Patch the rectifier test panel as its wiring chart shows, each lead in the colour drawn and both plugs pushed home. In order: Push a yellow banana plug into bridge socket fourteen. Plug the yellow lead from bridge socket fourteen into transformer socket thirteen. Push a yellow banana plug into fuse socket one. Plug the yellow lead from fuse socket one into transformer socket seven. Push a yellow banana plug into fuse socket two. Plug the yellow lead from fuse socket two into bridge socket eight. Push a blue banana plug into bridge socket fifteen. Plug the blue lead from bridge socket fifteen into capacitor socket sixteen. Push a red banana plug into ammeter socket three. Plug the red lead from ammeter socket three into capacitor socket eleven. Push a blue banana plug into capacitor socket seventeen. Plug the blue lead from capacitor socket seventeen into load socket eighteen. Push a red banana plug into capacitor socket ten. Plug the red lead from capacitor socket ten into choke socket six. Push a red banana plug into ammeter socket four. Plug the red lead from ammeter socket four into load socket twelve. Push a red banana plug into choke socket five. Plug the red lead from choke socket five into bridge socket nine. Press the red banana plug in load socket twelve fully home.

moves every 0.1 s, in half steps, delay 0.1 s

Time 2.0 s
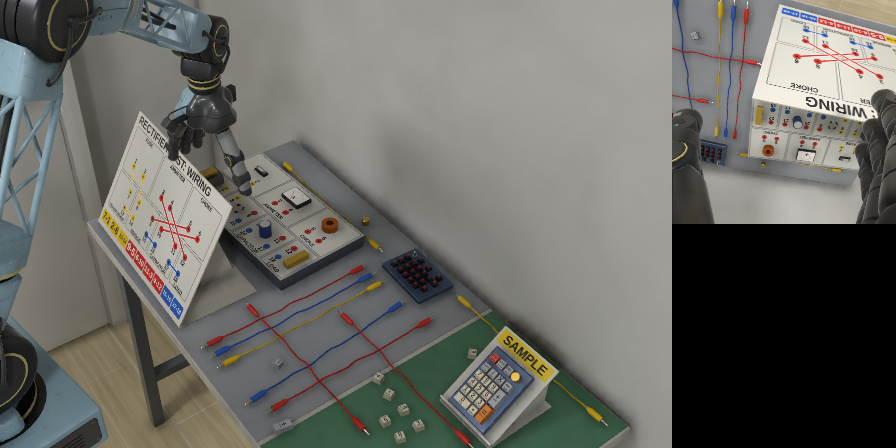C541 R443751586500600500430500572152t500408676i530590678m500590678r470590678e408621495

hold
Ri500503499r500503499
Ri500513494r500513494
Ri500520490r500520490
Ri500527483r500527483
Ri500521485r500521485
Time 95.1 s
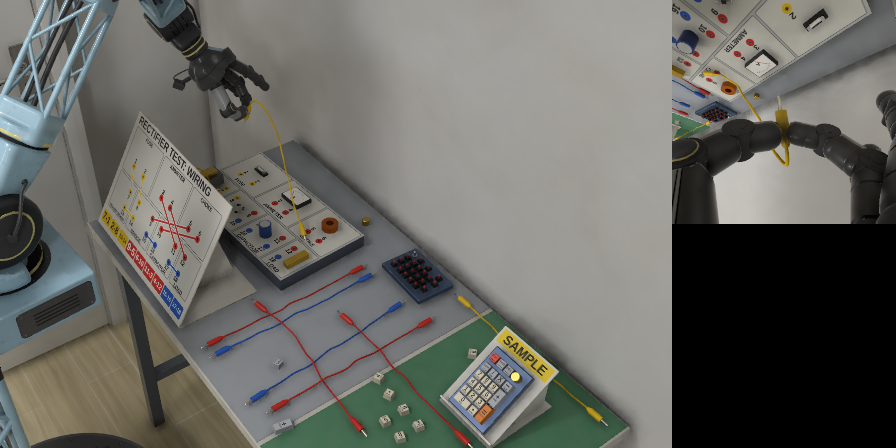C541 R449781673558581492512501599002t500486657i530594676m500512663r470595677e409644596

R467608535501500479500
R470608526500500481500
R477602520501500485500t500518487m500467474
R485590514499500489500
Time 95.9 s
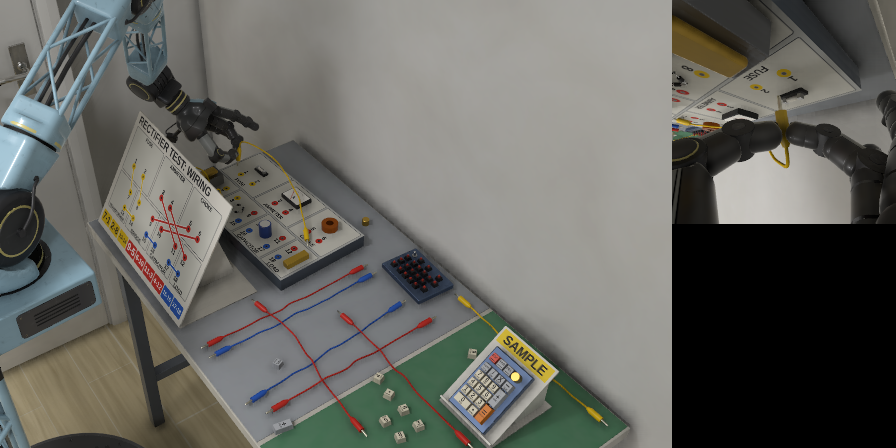C541 R443816680570571491513500599002t500486657i530594676m500512663r470594677e405671623

R500512500t500511493i500494502m500478484r500494502
Rt500508495i500496502m500481488r500497501
Ri500501500r500501500
Rr500503499
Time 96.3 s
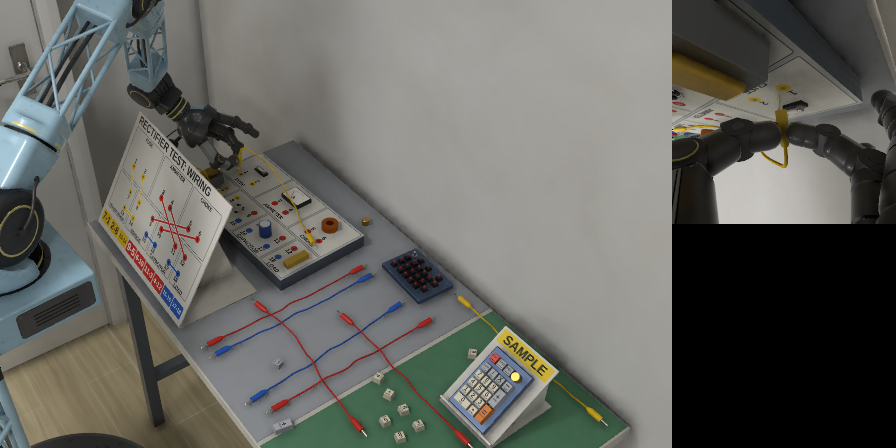C541 R443818681570571491513499599002t500485658i530591678m500511663r470590678e405672623

hold
Rt500509494i500502499r500502499
hold
hold
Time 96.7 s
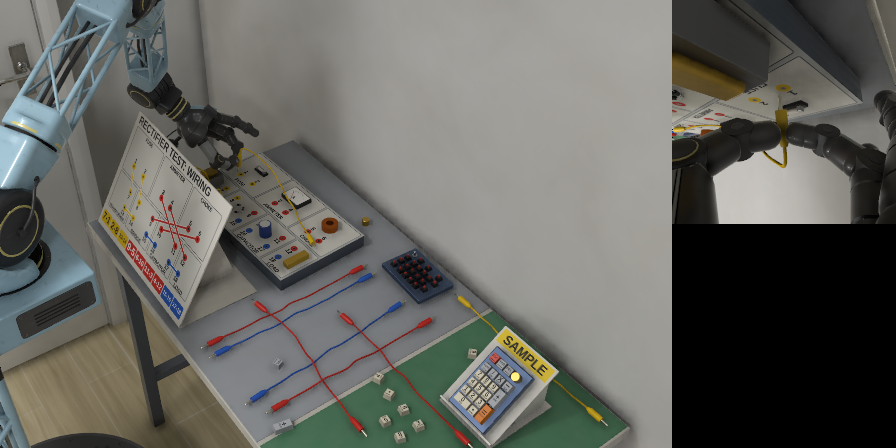C541 R443818681570571491513499599002t500485658i530593677m500511663r470593677e405672623

R499506497510500489500
R499512496518500477500
R497516497518500477500t500510494i500501499m500480486r500501500
R498514499511500485500t500512492m500478483
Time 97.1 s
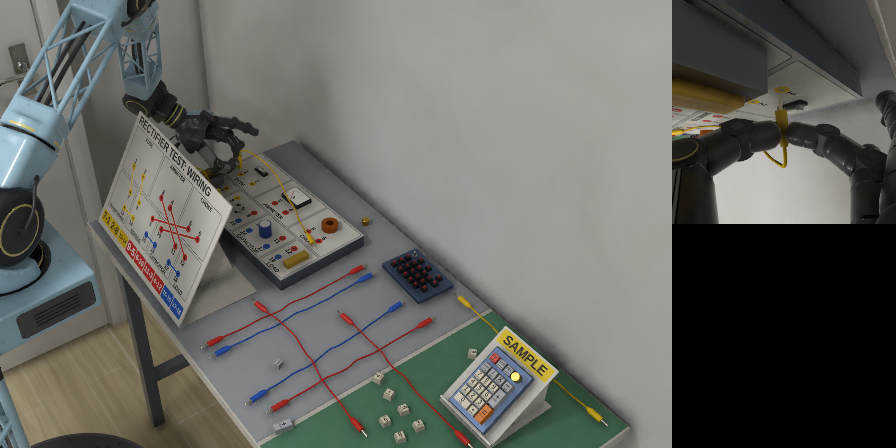C541 R443819680577563497512489599002t500485658i530593677m500511663r470594677e400674627

R503510499506500494500t500514491m500475481
R501510498r500499500
Rt500510494i500497502m500480486r500497501
R498504499t500509494i500498501m500482487r500498501
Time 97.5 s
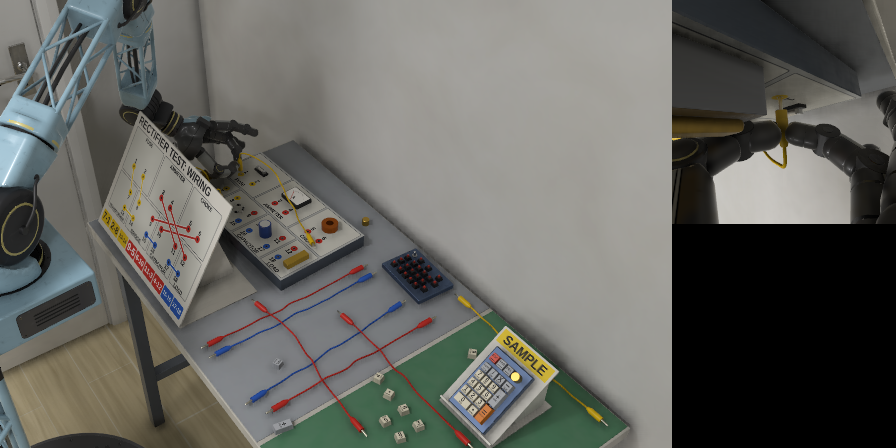C541 R443821680579561499512486598002t500485658i530594676m500511663r470593677e399676628

Ri500499501r500501500
Ri500501500
hold
hold
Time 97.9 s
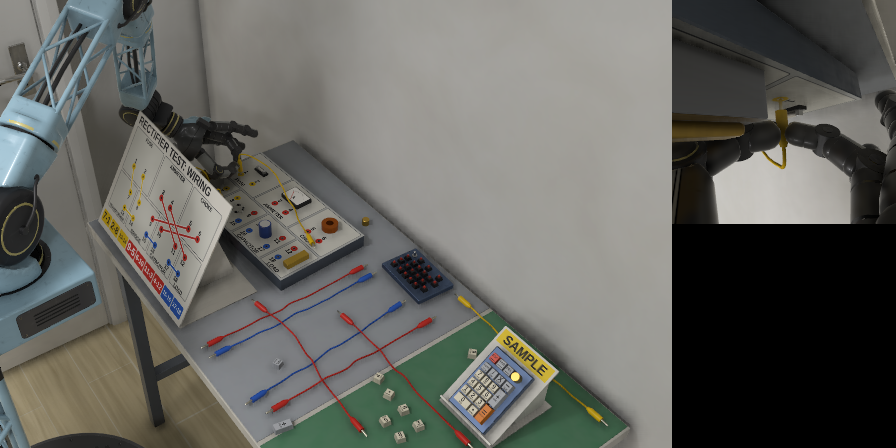C541 R443821680579561499512486598003t500485658i530594677m500511662r470594677e399676629

R500504500502498513500e527488482
R503506499504496527500
R505506497505494535500t500510494i500501499m500481486
R503506499504494537500t500512493m500478484
